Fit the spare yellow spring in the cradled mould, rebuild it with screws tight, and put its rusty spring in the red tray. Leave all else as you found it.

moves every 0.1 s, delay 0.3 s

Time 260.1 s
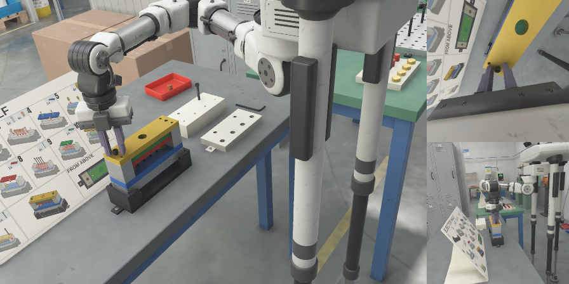C534 R432639449500600500600500506022e482584524

R500500500500436500500
R500500500500437500478
R500500500500441500500
R500500500500448500500
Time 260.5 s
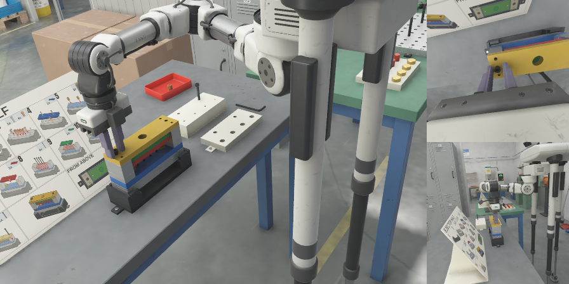C534 R432640449500600500558500582022e482588524

R500500500500467500500
hold
hold
hold
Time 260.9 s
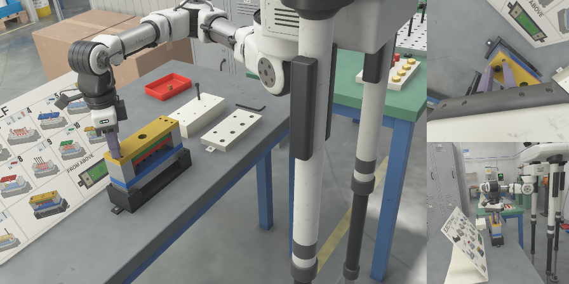C534 R432640449500600500469500595022e481590524

hold
hold
R500500500500520500500e500500500
R500500500500541500500
R500500500501555500500
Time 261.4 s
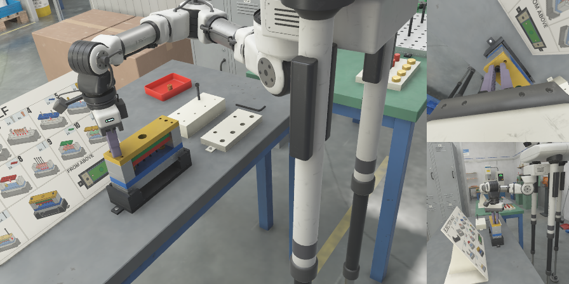C534 R432640449500600499458500591012e481591524

R500500500500560500500
R500500500500563500500e500494499
R500500500500564500500
R500500500500563500500
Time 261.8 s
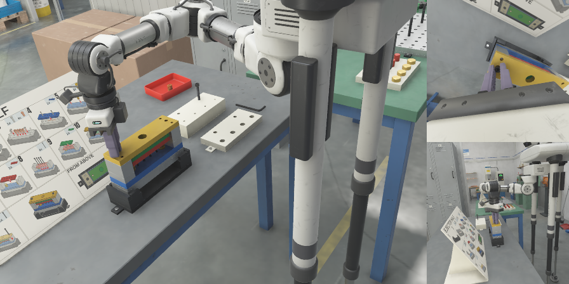C534 R432640449500600500514500599012e481589524

R500500501500563500500
R500500501500564500500
R500500501500564500500e501491499
R501500501500563500500
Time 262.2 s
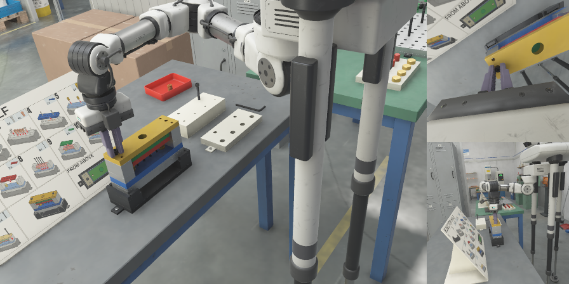C534 R432640449500600500586500552012e482586524

R501500501500563500500
R501500501500564500500e501492499
R501500501500564499500
R501500501500563499500
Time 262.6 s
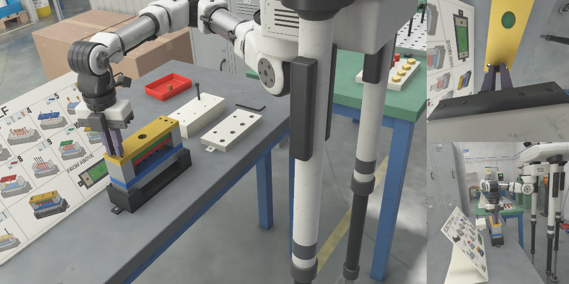C534 R432640449500600499594500466012e482582524

R501500500500563500500
R501500500501563500500
R501500500500564499500
R502500500500564499500
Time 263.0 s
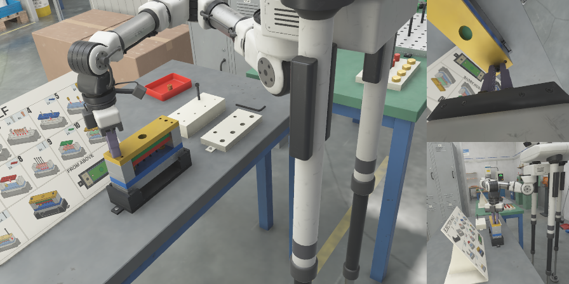C534 R432640449500600499533500406012e483579524

R502500500500563500500e502487497
R501500500500563500500
R501500500500563499500
R501500499500559499500
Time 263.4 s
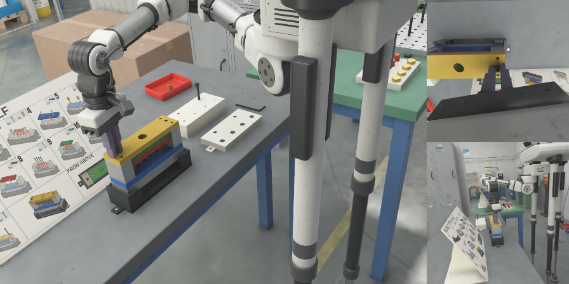C534 R432640449500600500447500415012e483572523

R501500499500551500510
R501500499500532500500
hold
hold
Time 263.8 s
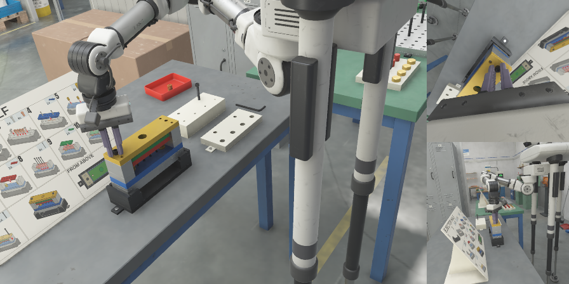C534 R432640449500600500401500484012e484566521

R500500500500500500500
hold
R500500500500497500500
R500500500500479500500
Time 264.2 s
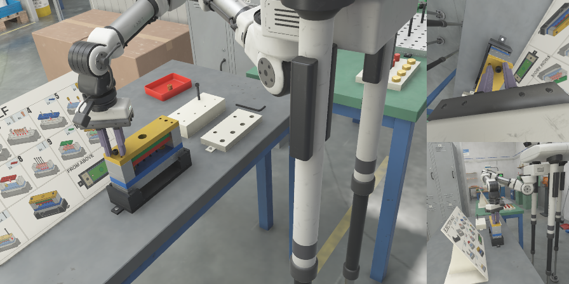C534 R432640449500600500400500503022e485564520

R500500500500460500500e498515505
R500500500500446500500
R500500500500439500500
R500500500500436500500
R500500500500436500500
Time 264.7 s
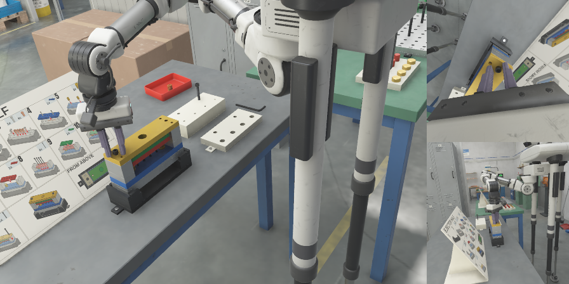C534 R432640449500600500403500476022e484566521

R500500500500436500500
R500500500500436500500
R500500500500436500500e497515501
R500499500500436500500
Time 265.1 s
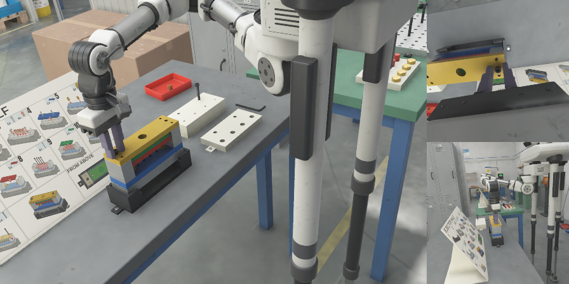C534 R432640449500600500456500410022e483573523

R500500500500436500500
R500500500500436500500
R500500500500436500500
R500500500500436500500
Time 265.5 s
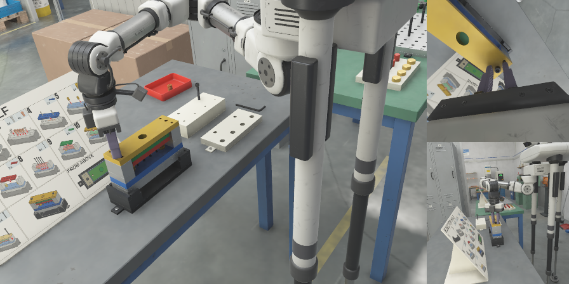C534 R432640449500600500532500405022e483578524

R500500500500436500500
R500500500500436500500e498512500
R500500500500436500500
R500500500500436500500
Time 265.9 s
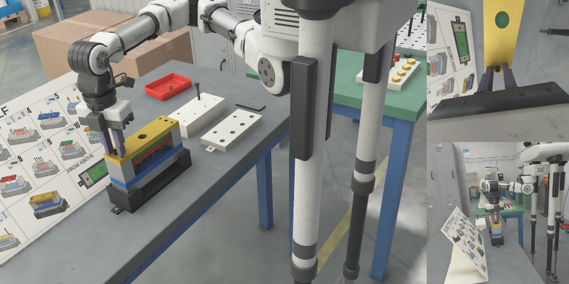C534 R432640449500600500597500477022e482582524

R500500500500436500500
R500500500500436500500
R500500500500436500500
R500500500500437500478
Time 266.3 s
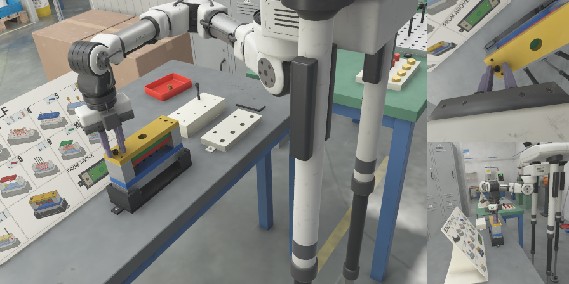C534 R432640449500600500579500561022e482587524

R500500500500441500500e499509500
R500500500500448500500
R500500500500468500500
R500500500500487500500
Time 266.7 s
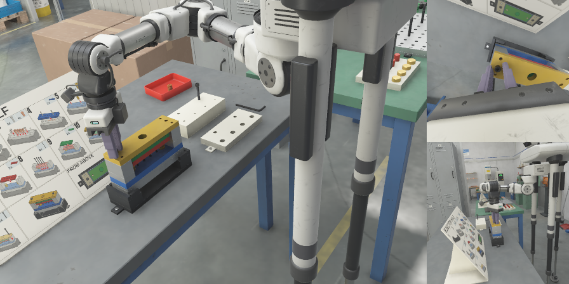C534 R432640449500600500502500600022e481589524

hold
hold
hold
hold
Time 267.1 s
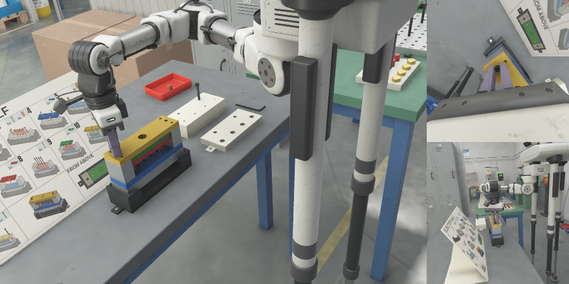C534 R432640449500600500454500589012e481592524

R500500500500520500500
R500500500500542500500
R500500500500556500500
R500500500500561500500e500494499
R500500500500563500500
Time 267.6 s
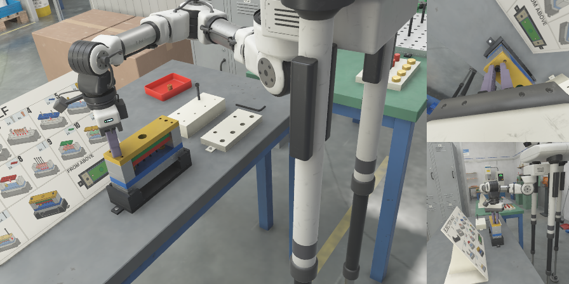C534 R432640449500600500470500595012e481591524

R500500500500564500500
R500500501500564500500
R500500501500564500500e501493500
R500500501500564500500
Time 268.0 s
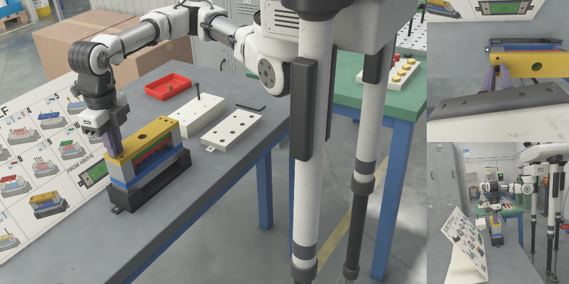C534 R432640449500600500552500585012e481588524

R500500501500564500500
R500500501500564500500
R501500501500564500500
R501500501500564500500e502491500
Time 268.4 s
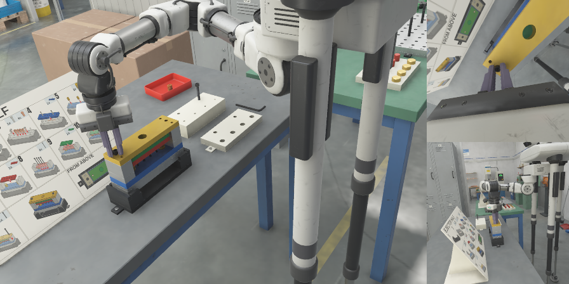C534 R432640449500600499599500512012e482585524

R501500501500564499500
R501500501500564499500
R502500501500564499500
R502500501500564499500
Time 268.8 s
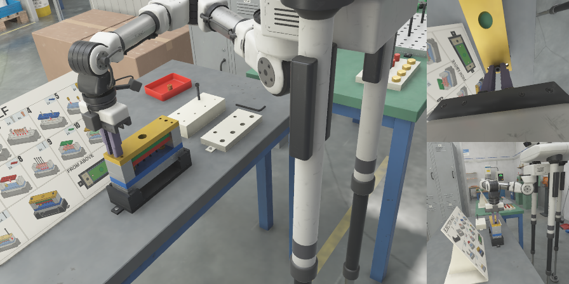C534 R432640449499600499572500430012e482581524

R502500500500564499500e501487497
R502500500500564499500
R502500500500564499500
R502500500500564499500e502486497
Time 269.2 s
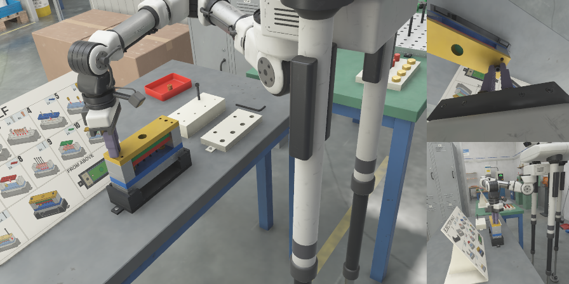C534 R431640449499600499490499400012e483576524

R502500499500563499500
R502500499500559499500
R501500499500552500510
R501500499500533500509
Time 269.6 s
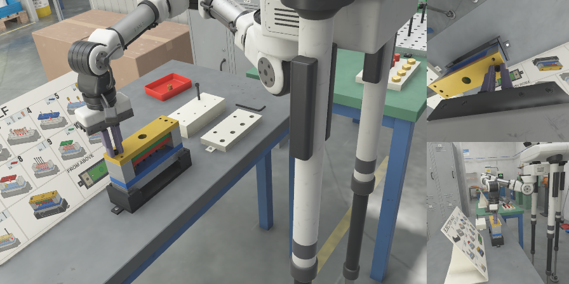C534 R432640449500600500416499446012e484570522

hold
hold
hold
hold
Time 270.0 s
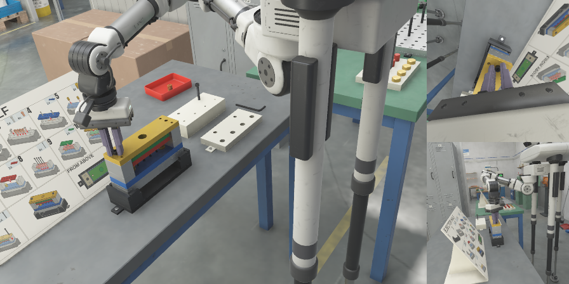C534 R432640449499600500400499503012e485564521

R500500500500497499500
R500500500500480499500e498509503
R500500500500460500500
R500500500500445500500
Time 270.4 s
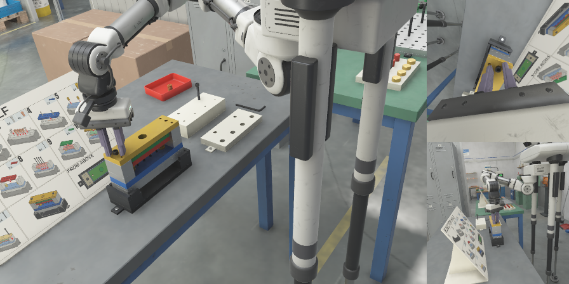C534 R432640449500600500400500503021e485564521

R500500500500439500500
R500500500500437500500
R500500500500436500500
R500500500500436500500e498517503
